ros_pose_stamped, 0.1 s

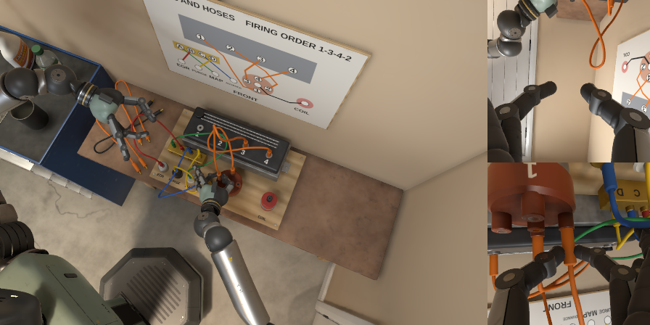R 616 26 154, 62 48 -62, -59 81 3, 6, tips 0 -12 143, 23 78 145, 0 12 145, -23 84 143. L 542 196 447, 34 -84 -42, 93 38 -1, 27, tips 0 23 145, 23 -100 132, 0 -22 146, -23 -102 130. Base. Camera 459 -249 1309, 21 21 -96, 70 -72 0
right_pose: {position: {x: 0.6163, y: 0.0261, z: 0.1539}, orientation: {x: -0.274, y: 0.856, z: 0.149, w: 0.412}}
right_gripper: {position: 0.0064}
right_thumb: {thumb_x: 0.0000, thumb_y: -0.0122, thumb_z: 0.1427}
right_index: {index_x: 0.0230, index_y: 0.0777, index_z: 0.1448}
right_middle: {middle_x: 0.0000, middle_y: 0.0119, middle_z: 0.1451}
right_ring: {ring_x: -0.0230, ring_y: 0.0844, ring_z: 0.1429}
left_pose: {position: {x: 0.5419, y: 0.1958, z: 0.4468}, orientation: {x: 0.468, y: 0.700, z: -0.303, w: 0.446}}
left_gripper: {position: 0.0268}
left_thumb: {thumb_x: 0.0000, thumb_y: 0.0229, thumb_z: 0.1448}
left_index: {index_x: 0.0230, index_y: -0.0999, index_z: 0.1316}
left_middle: {middle_x: 0.0000, middle_y: -0.0216, middle_z: 0.1463}
left_ring: {ring_x: -0.0230, ring_y: -0.1021, ring_z: 0.1297}
base: {forward: 0.0000, left: 0.0000, turn_left: 0.000}

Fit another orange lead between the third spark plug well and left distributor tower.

right_pose: {position: {x: 0.6150, y: 0.0254, z: 0.1385}, orientation: {x: -0.277, y: 0.860, z: 0.147, w: 0.403}}
right_gripper: {position: 0.0000}
right_thumb: {thumb_x: 0.0000, thumb_y: 0.0243, thumb_z: 0.1171}
right_index: {index_x: 0.0230, index_y: 0.0774, index_z: 0.1449}
right_middle: {middle_x: 0.0000, middle_y: -0.0403, middle_z: 0.0962}
right_ring: {ring_x: -0.0230, ring_y: 0.0888, ring_z: 0.1398}
left_pose: {position: {x: 0.5441, y: 0.1959, z: 0.4459}, orientation: {x: 0.468, y: 0.700, z: -0.303, w: 0.445}}
left_gripper: {position: 0.0266}
left_thumb: {thumb_x: 0.0000, thumb_y: 0.0233, thumb_z: 0.1449}
left_index: {index_x: 0.0230, index_y: -0.1034, index_z: 0.1281}
left_middle: {middle_x: 0.0000, middle_y: -0.0221, middle_z: 0.1462}
left_ring: {ring_x: -0.0230, ring_y: -0.1025, ring_z: 0.1295}
base: {forward: -0.0001, left: 0.0000, turn_left: 0.000}
